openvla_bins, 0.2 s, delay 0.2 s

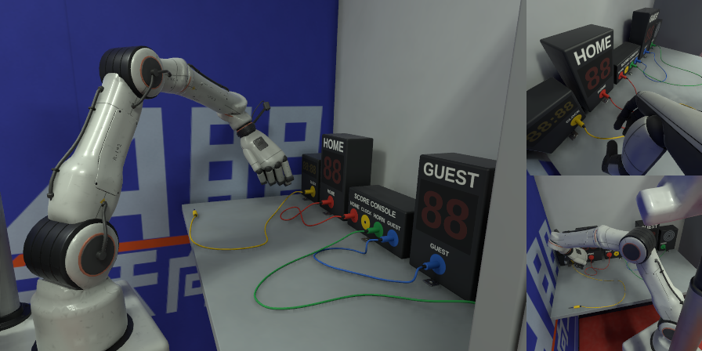R 55 17 1151, 25 72 65, 55 44 -71, 13, tips 24 42 155, 24 92 156, 9 61 105, -14 55 91, -30 56 84. Base. Camera 363, 0 -98 -22

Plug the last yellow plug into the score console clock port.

90 130 105 122 100 116 24 128 128 128 128 128 128 128 128 128 128 129 129 128 128 128 128 128 128
